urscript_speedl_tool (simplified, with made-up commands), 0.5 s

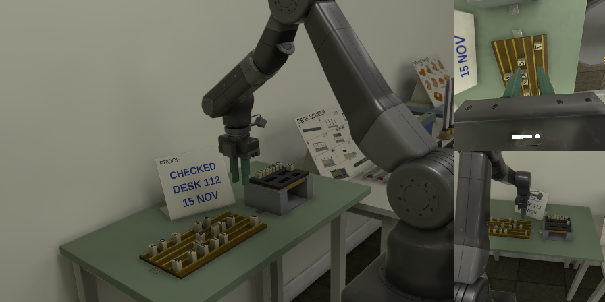R 8 460 1200, 0 100 0, 71 0 -70, 27. Base. Camera 609, -2 30 95, 100 6 0

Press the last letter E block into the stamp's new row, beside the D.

speedl(in_tool([-0.271, 0.036, 0.053, 0.00, 0.00, 0.04]), a=5)
rq_move(193)
set_base([0.000, 0.000, 0.000])
